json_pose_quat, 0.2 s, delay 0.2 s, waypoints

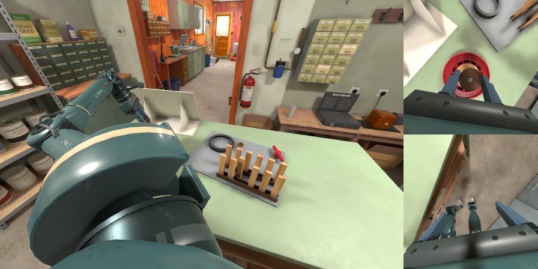R 379 -171 1079, 0 0 -100, 0 -100 0, 110. L 107 733 1047, 42 -12 -90, -27 -96 0, 48. Base. Head 63 35. Camera 70 78 1389, 37 72 -58, 89 -46 0
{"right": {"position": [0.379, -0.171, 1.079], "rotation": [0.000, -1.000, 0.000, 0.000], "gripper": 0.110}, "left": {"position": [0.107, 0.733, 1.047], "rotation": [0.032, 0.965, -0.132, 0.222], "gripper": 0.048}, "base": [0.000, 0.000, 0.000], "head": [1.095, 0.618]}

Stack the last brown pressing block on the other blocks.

{"left": {"position": [0.107, 0.733, 1.022], "gripper": 0.035}, "base": [-0.001, 0.000, 0.000], "head": [1.084, 0.617]}
